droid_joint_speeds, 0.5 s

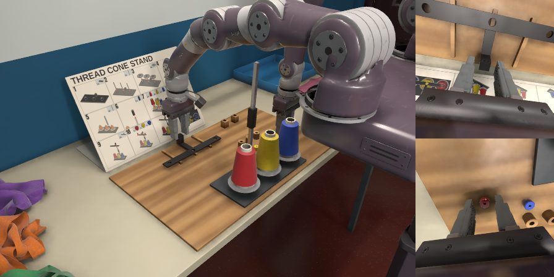R joints -1 49 50 75 0 6 0, 392 -184 37, -1 0 -100, -2 100 0, 36. L joints -8 89 4 40 0 48 8, 593 118 60, -1 0 -100, -1 100 0, 36. Torso joints 861. Base. Camera -178 746 656, 61 -59 -53, -70 -71 0

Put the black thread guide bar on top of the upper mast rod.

[0.00, 0.04, 0.00, -0.03, 0.00, -0.01, 0.00, 0.62, 0.00, 0.15, -0.05, -0.13, 0.00, 0.02, 0.00, 0.62, 0.000, 0.000, 0.000, 0.000]
